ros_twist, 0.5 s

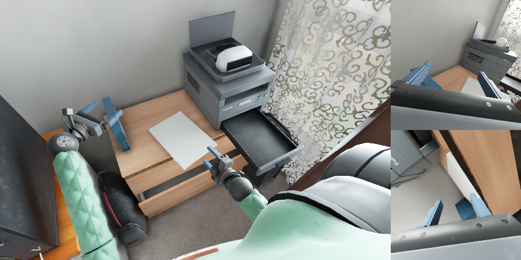R 504 -302 62, 97 7 -22, -23 35 -91, 65. L 787 11 245, 61 -79 -7, -79 -61 -2, 110. Camera 123 -38 801, 56 -29 -77, -46 -89 0

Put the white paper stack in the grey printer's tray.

right_twist: {linear: {x: -0.012, y: 0.000, z: -0.087}, angular: {x: -0.50, y: -0.41, z: 0.30}}
right_gripper: {position: 0.061}
left_twist: {linear: {x: 0.000, y: 0.000, z: 0.000}, angular: {x: 0.00, y: 0.00, z: 0.00}}
left_gripper: {position: 0.110}
